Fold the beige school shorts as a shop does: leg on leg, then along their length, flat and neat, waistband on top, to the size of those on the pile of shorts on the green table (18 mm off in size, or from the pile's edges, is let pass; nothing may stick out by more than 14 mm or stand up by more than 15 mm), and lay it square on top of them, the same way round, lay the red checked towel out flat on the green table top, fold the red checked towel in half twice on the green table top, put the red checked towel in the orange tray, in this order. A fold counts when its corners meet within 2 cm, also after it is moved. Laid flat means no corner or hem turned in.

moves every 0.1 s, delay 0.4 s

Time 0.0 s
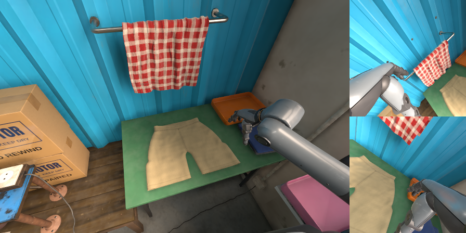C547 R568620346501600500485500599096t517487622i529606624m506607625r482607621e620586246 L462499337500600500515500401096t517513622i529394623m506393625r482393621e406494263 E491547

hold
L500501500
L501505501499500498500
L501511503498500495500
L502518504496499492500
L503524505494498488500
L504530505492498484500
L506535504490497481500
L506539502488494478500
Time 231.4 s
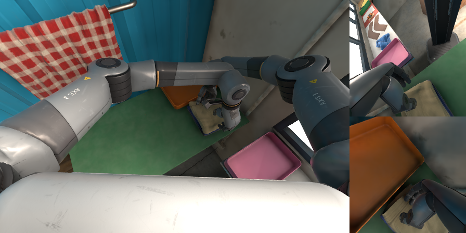C562 R537670364458581459569558544029t517524623i526570624m506570624r485570621e575565309 L548642323485588545448454572039t517481623i526425624m506425624r485425621e462569312 E502562

hold
R499501500
R498500500
R497500499
R497500499i500501499
R497500499
R497500500
R497500500
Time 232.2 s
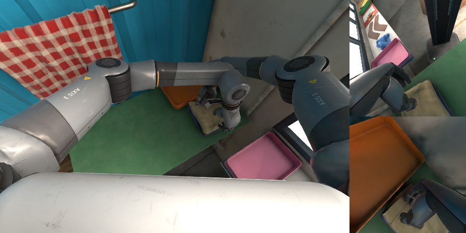C562 R537670364458581459569558544029t517524623i526570625m506570625r485570621e575565309 L548642323485588545448454572039t517481623i526425624m506425624r485425621e462569312 E502562

R497500500
R497500499
Rm500500499
R499500500i500499500
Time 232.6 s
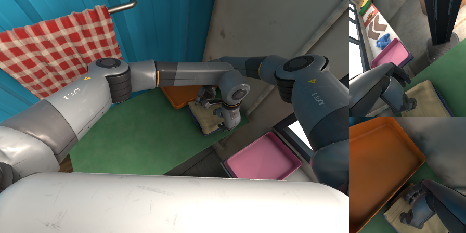C562 R535670364458581459569558544030t517524623i526570624m506570625r485570621e574565309 L548642323485588545448454572039t517481623i526425624m506425624r485425621e462569312 E502562

R500499500i500499501
R499496499
R499492499501500499500
R499490499502501499500
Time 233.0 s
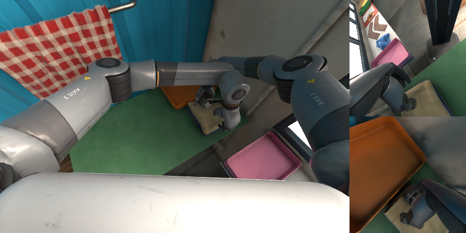C562 R534670364458581459569558544030t517524623i526571624m506570624r485570621e574565309 L548642323485588545448454572039t517481623i526425624m506425624r485425621e462569312 E502562

R498488498502501499500m500500501
R497488497501501498500
R496488496501502498500
R494489495502502498500
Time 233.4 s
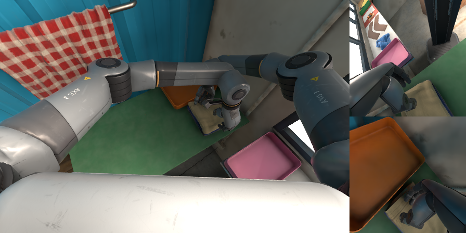C562 R534667364458581460569557544029t517524623i526570625m506570624r485570621e575563309 L548642323485588545448455572039t517481623i526425624m506425624r485425621e462569312 E502562

R494490494502501498500
R493492492502501498500
R493493492502501498500
R493495493501501498500
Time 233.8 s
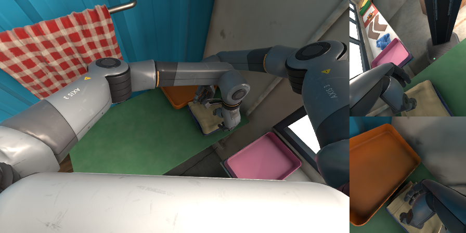C562 R533662362459583463572555544029t517524623i526570625m506570625r485570621e577558310 L548642323485588545448455572039t517481623i526425624m506425624r485425621e462569312 E502562

R494496495501501499500
R496499497
R499499499
hold
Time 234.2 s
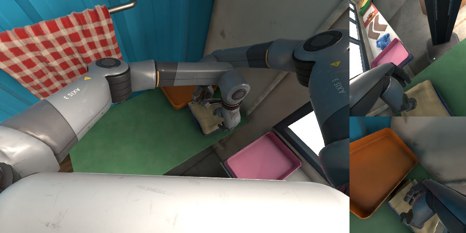C562 R530659359461586466574551544029t517524623i526570625m506570625r485570621e577553311 L548642323485588545448454572039t517481623i526425624m506425624r485425621e462569312 E502562

hold
R500500500 L495501496500499500500
L489503492500498500500
L484504490500497500500
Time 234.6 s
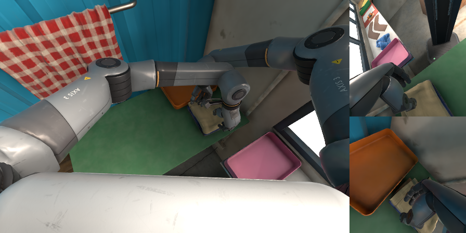C562 R528658358462586467574550544029t517524623i526570625m506570625r485570621e577551311 L548642323485588545448455572039t517481623i526425624m506425624r485425621e462569312 E502562

R499500500 L482504489500496500500
R496502499501501499500 L481505487500495500500
R493503498502503499500 L479506486500495500500
R490504498502504499500 L478506485500495500500
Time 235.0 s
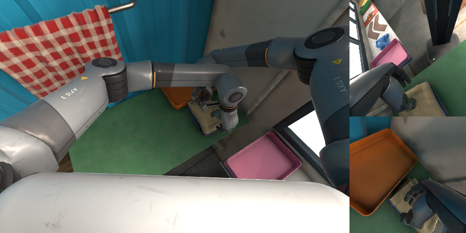C562 R528658358461586467574550544029t517524623i526570625m506570625r485570621e577551311 L545643321484588545447454571039t517481623i526425624m506425624r485425621e460569312 E502562

R489505498503505498500 L478505485500496500500
R489506498503505498500 L478505485499496500500
R488506498503505499500 L479506486499495500500
R490506498503504499500 L480506487500495501500
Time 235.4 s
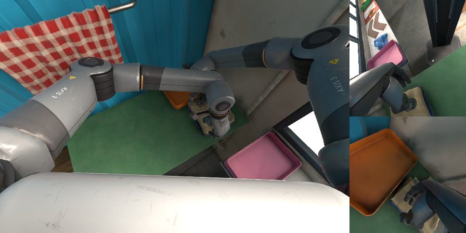C562 R526659358461587470576549543029t517524623i526570625m506570625r485570621e575551311 L536646315481588544442454567039t517481623i526425624m506425624r485425621e451570313 E502562

R492504498502503498500 L482504488500496501500
R496504499501502499500 L485504490500497500500
R499505500 L488504492500497500500
R501505500 L493502495
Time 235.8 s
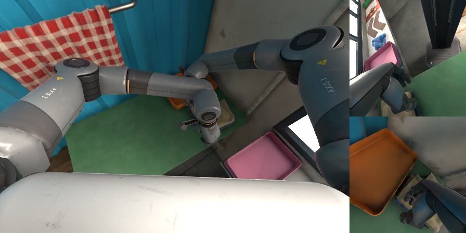C562 R521662357461589476580545539029t517524623i526570625m506570625r485570621e571552312 L526648308479588542437455563039t517481623i526425624m506425624r485425621e442570313 E502562

R500506500
R500507500
R500507500
R500507500
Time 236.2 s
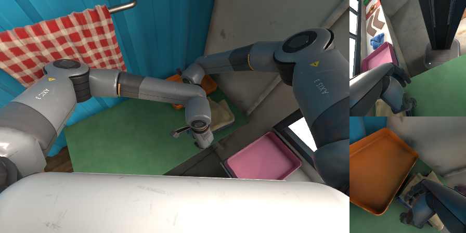C562 R520664357462590478582544538029t517524623i526570625m506570625r485570621e569554313 L520650304476588541434454560039t517481623i526425624m506425624r485425621e436571313 E502562

R500507499
R500507499
R500506500
R500506500
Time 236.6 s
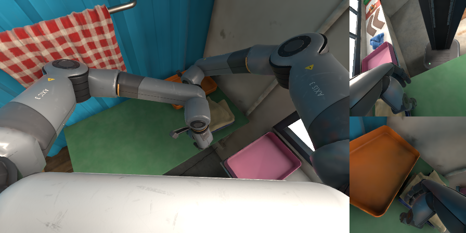C562 R520667357462590478582544538029t517524623i526570625m506570625r485570621e567556312 L520650304476588541434454560039t517481623i526425624m506425624r485425621e436571312 E502562

R500505500
Ri500501499
R499501500
Rm500501499
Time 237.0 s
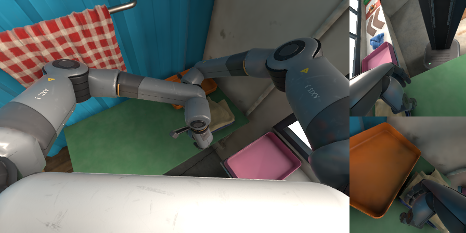C562 R520670357462590478582544538029t517524623i526569625m506570625r485570621e567558312 L520650304476588541434454560039t517481623i526425624m506425624r485425621e436571313 E502562

hold
hold
hold
Ri500501501m500501501r500500499
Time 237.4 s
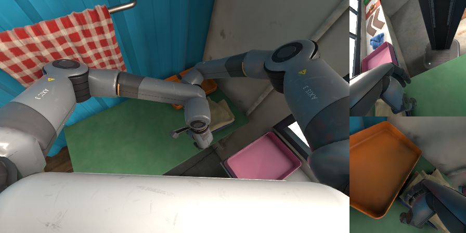C562 R520671357462590478582544538029t517524623i526569624m506570625r485570621e566559312 L520650304476588541434454560039t517481623i526425624m506425624r485425621e436571313 E502562

hold
R500501500
R500502500
R499502499r500500501
R499502499
R499502500
R499502500
hold
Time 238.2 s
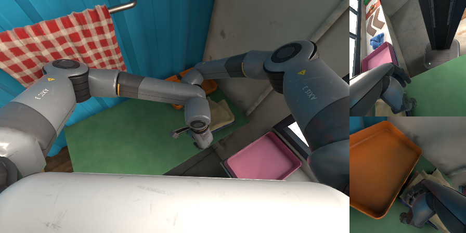C562 R520672357462590478582544538030t517524623i526570625m506570624r485570620e566560312 L520650304476588541434454560039t517481623i526425624m506425624r485425621e436571313 E502562

hold
Rm500500501
Ri500499500r500501500
hold
hold
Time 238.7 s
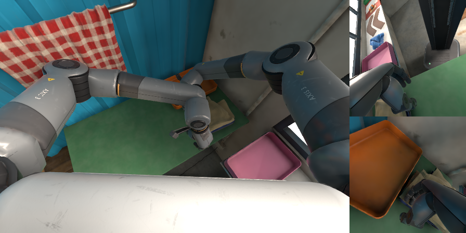C562 R519672357462590478582544538029t517524623i526570625m506570625r485570621e565560312 L520650304476588541434454560039t517481623i526425624m506425624r485425621e436571313 E502562

Ri500501500
hold
Rm500500499
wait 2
Ri500501500
R500498500
R500492500
R500487500
R500486500
R502488500
R505490502498499500500
R508493502497497501500
